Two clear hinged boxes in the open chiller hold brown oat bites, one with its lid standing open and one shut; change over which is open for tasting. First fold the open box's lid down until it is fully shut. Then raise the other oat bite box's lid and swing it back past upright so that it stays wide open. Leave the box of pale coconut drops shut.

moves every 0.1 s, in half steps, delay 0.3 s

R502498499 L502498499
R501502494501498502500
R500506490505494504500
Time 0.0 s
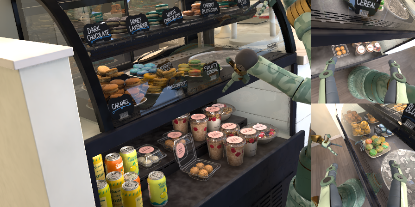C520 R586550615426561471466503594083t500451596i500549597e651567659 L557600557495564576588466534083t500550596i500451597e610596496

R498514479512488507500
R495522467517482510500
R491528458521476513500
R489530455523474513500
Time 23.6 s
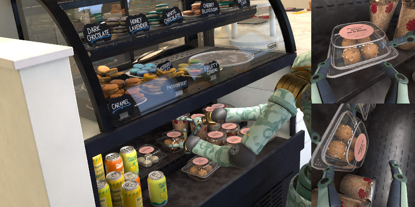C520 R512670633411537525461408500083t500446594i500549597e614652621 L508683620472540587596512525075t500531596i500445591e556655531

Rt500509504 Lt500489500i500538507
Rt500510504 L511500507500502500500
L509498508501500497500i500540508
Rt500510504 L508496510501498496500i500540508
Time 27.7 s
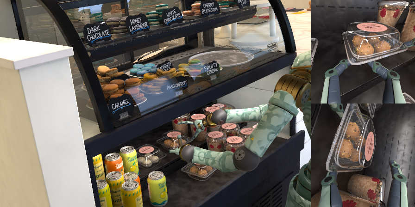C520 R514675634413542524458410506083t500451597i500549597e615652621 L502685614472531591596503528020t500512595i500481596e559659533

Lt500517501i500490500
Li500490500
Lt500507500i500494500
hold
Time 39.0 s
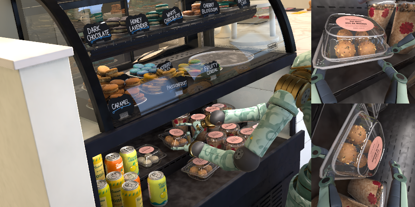C520 R512677633414545525454411503083t500448595i500549597e612650620 L511686621470531590595504531076t500530597i500443590e560658531

Rt500528505
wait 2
Rt500527506 L517498513502504493500
R489486487 L517496513503504491500
R489486485t500527506 L517496513503504489500
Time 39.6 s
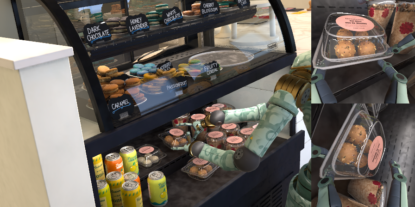C520 R512677633414545525454411503083t500448595i500549597e612650620 L511686621470531590595504531076t500530597i500443590e560658531

Rt500527506 L517496513504504488500
R489486485e487486494 L517494513504504488500t500504500i500538508
Re488484496 L518494515504504488500t500500501i500534509
L518494515503504491500t500493500i500541508
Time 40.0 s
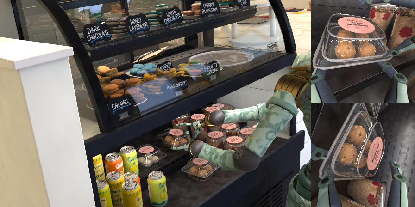C520 R512677633414545524454411503083t500447595i500549597e612650620 L511685621471530591595497532077t500530597i500443590e559658531

R494488487 Lt500490499i500547508
Rt500526506 Lt500493499i500548509
Rt500525506
hold
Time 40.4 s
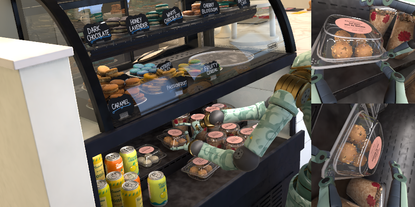C520 R511676632414545524454411503083t500448595i500549597e611648621 L512684621472530591595492532076t500524597i500438588e559658531

L514494512504504492500
L514492512506504487500
L515492514506504485500
L517492513506504487500i500548510
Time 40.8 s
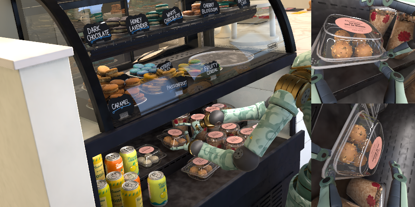C520 R511676632414545524454411503083t500449596i500549597e611648621 L511684621472530591594491532075t500523597i500438587e559658531

L516494511503504491500
hold
hold
hold
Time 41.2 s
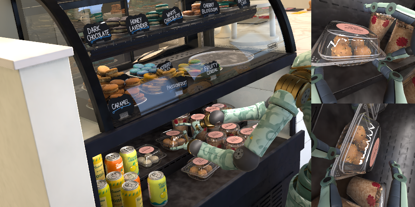C520 R511676632414545524455411504083t500451597i500549597e611648621 L511683621474529592593484532072t500520596i500437587e559658531

L517496513504504494500
Rt500521504 L517494513505504490500
L515492514506506487500
Rt500520504 L514492512506506487500
Rt500519504
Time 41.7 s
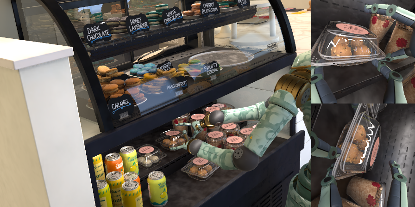C520 R511676632414545525455411504083t500452597i500549597e611648621 L511682621474529592593482532072t500520596i500437587e559658531

Rt500518504
Rt500517504
Rt500516504 L515496514
hold
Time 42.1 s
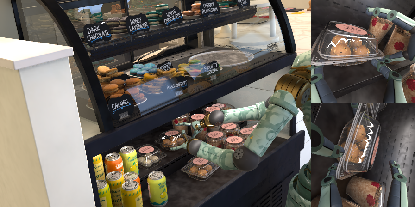C520 R511676632414545525455411503083t500453597i500549597e611648621 L511682621475528593592477531071t500519596i500436587e559658531

Rt500515503 L515494514504504492500
L514492512507504489500
Rt500515504 L514492512506506487500
Rt500515504 L514494512506506487500
Rt500515504
Rt500515504
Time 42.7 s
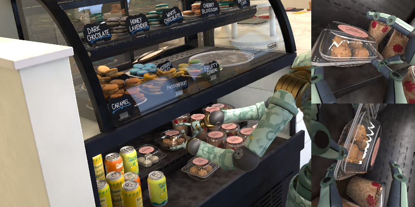C520 R511676632414544525455411504083t500451597i500549597e611648621 L511680621477527593591473531072t500519596i500436587e559658531

Rt500514504
hold
R504498499500500500500 L502498499500500500500
Rt500514504
Rt500512503 Li500546507
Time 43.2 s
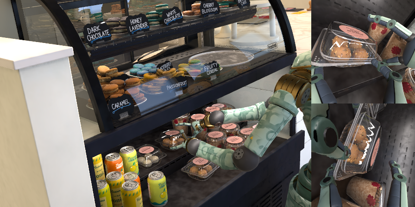C520 R511676632414544525455411504083t500451597i500549597e611648621 L511680621477527594591471530072t500519596i500436587e559658531

Rt500509503 Li500542504
Rt500508502
hold
Rt500507502 L511498509
Rt500506502
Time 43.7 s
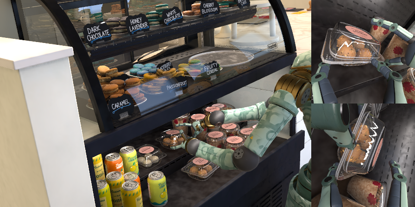C520 R512677633415545525454411502083t500454598i500549597e612649621 L510680620475527593590472532062t500519596i500446592e559657531

R498490492t500506502
Rt500506502
R498492492t500505502
L511498507
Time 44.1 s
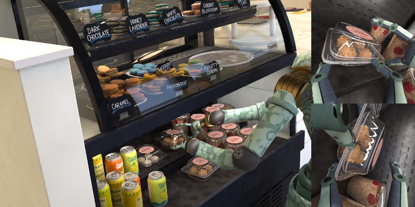C520 R512677633414545525454411502083t500453597i500549597e612649621 L510680620475527593590472532062t500519596i500446593e559657531

Rt500505502
Rt500505502
hold
Rt500505502
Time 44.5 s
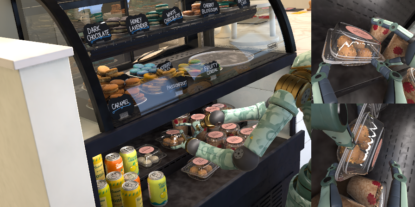C520 R512677633414545525454411502083t500451597i500549597e612649621 L510680620476527593590471532061t500519596i500447593e559657531

Rt500505502
Rt500505502
Rt500505502
L511498507501506497500t500502501i500538504
Rt500505502 L510498505501510497500t500503501i500536504
L511498503501514497500
Rt500505502 L511500501500516500500t500494498i500546501
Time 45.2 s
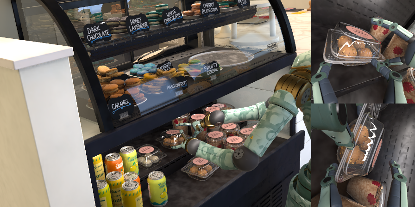C520 R512677633414545525454411502083t500450596i500549597e612649621 L510680620476527593590471531061t500519596i500448593e559658531

Rt500505502 L511502503501516502500t500482493i500561491
L512506504499512504500t500489497i500554497
L513508508497508505500t500504502i500540501
Rt500510504 L514510510496504506500t500517505i500525502
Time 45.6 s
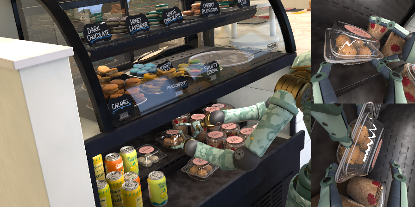C520 R512677633414545525454411502083t500449596i500549597e612649621 L510680619483527595593472524051t500514595i500452594e559658532

Rt500512505 L514510510496502506500t500520503i500515503
Rt500512505 L513510508497502505500t500515501i500515503
Rt500513505 L511508509497500505500
Rt500513505 L509504510499498503500i500520505
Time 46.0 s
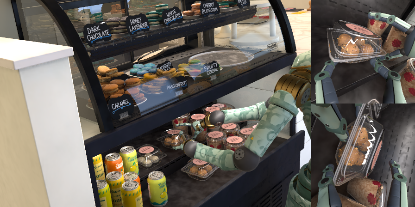C520 R512677633414545525454411502083t500445594i500549597e612649621 L511682619482529594595479524060t500523597i500452595e559658532

Rt500514505 L507502508500498500500
Rt500514505
Rt500514505 L508500506499500498500
Rt500514505 L508498506
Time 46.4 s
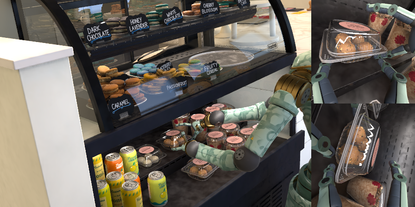C520 R512677633414545525454411502083t500447595i500549597e611649621 L511683620479530593594481527074t500531597i500446593e560659532

Rt500514505 Lt500499500i500524506
Rt500514505 Lt500498500i500527506
Lt500497500i500529507
hold
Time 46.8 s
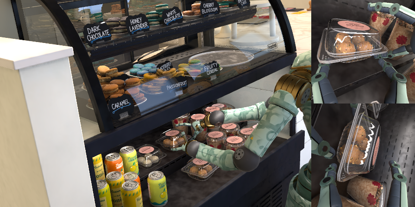C520 R512677633414545525454411502083t500450596i500549597e611649621 L511684620478531593594481528076t500532597i500445592e559658532

Lt500498500
hold
Rt500512503
Rt500511503
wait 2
Rt500510503
hold
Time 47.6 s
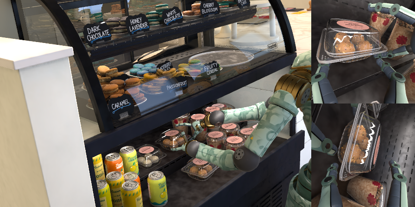C520 R512677633414545525454411502083t500450596i500549597e611649621 L511684620478531593594481528072t500528597i500445592e559658532

hold
hold
hold
hold
Rt500510503
hold
hold
hold
hold
hold
hold
hold
hold
Rt500511504
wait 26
Rt500512503
hold
hold
hold
hold
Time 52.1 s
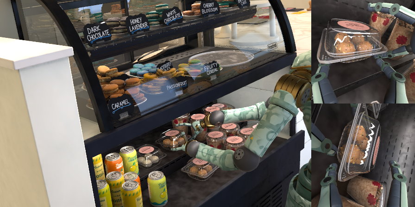C520 R512677633414545525454411502083t500450596i500549597e611649621 L511684620478531593594481528072t500528597i500445592e559658532

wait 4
Rt500511504
hold
hold
Rt500511504
hold
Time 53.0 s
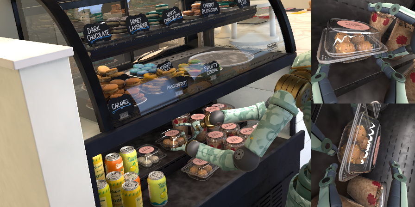C520 R512677633414545525454411502083t500450596i500549597e611649621 L511684620478531593594481528072t500528597i500445592e559658532

hold
hold
hold
hold
hold
Rt500511503
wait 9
Rt500511504
hold
hold
hold
hold
L503500503501506502500
L498502501499508504500
R501494496 L495504497500510506500i500528506
R501496496t500510503 L492504494499510509500t500499500i500528505
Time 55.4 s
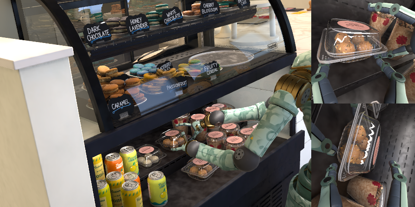C520 R512677633414545525454411502083t500450596i500549597e611649621 L511684620478531593594481528072t500528597i500445592e559658532

R501496497 L490504495499512509500t500498500i500529504
R501496497 L488502496499512509500t500497500i500528503
R504494499t500507502 L490500495499510509500t500496500i500527502
R504490501t500506502 L492500494499510509500t500496499i500525500
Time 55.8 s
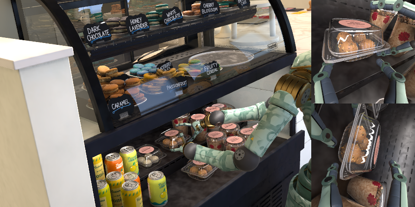C520 R512677633414545525454411503083t500452597i500549597e612649621 L508685618482531593596487523063t500528597i500453595e559659534

R504486501t500505501 L494500496500510506500t500496499i500522499
R504484501t500504501 L494500496500508506500t500495499i500520498
R506482500t500503501 L494500496t500488496i500524494
R507482502t500502501 L494498496t500506500i500501499
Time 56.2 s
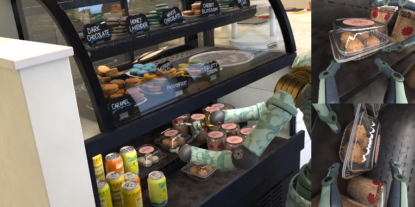C520 R512676634414545525454411503083t500453598i500549597e612649622 L505686617486531594598493516044t500523597i500468598e558659537

Lt500510501i500496500
Rt500501500 Li500491501
R502496499 Li500494500
Rt500499500 Li500496500
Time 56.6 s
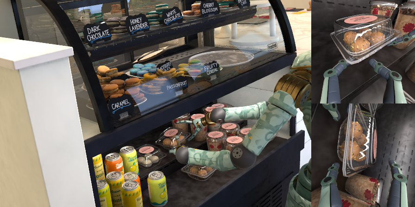C520 R513673634414544525455411503083t500454598i500549597e613650623 L503686616488531594599495514030t500520596i500479596e558659538

Rt500499500
hold
Rt500499499 Li500501500
R504496501t500499499 Li500502500
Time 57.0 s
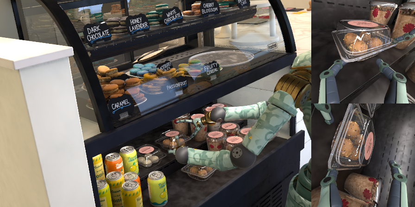C520 R513673634414544525455411504083t500452597i500549597e613650623 L503686616488530595599495514047t500528597i500470597e558659538

Rt500499499 Li500503500
Li500503500
Li500503500
Li500503500
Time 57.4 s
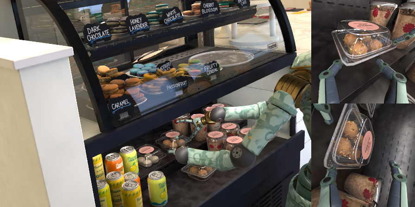C520 R513673634414544525455411504083t500451596i500549597e613650624 L503686616488530595599495514047t500528597i500470597e558659538

R503498501 L502496499i500503500
R501500502 L497496499500502500500
R499502503 L496496499i500503500
R497502499 L501496502500498500500i500502500
R499500496 L508496504498494501500i500499500
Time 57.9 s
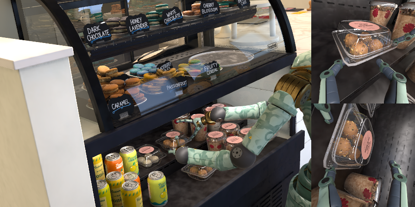C520 R513673635414544525455411504083t500450596i500549597e613650624 L503686616488530595599495514045t500528597i500472597e557658538

R499496496 L513498506498490501500i500499500
R497496497t500501501 L516498510500486500500
R495494497 L518496511500482500500
R494492496 L521496512500484500500i500506501
